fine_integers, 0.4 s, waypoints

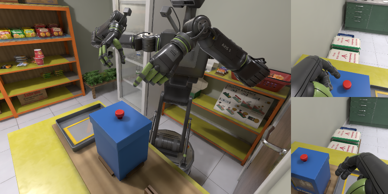R 422 -261 1163, 30 51 -81, 86 -51 0, 50, tips 15 15 124, 24 79 125, 6 80 125, -10 40 66, -22 39 59. L 564 -106 1173, -3 -62 -78, -100 4 0, 41, tips 15 -8 124, 15 -85 125, 7 -44 74, -10 -41 66, -22 -39 60. Base. Camera 972 16 1360, -83 -21 -51, -28 96 5
42249,-26122,116291,-23684,-13522,-7641,4954,1489,1455,12421,2359,7864,12476,615,7954,12501,-974,3992,6610,-2156,3896,5942,56443,-10620,117345,17906,-18630,6255,4082,1505,-849,12414,1549,-8471,12511,661,-4392,7387,-969,-4062,6576,-2161,-3878,5957,0,0,0

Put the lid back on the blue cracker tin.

done
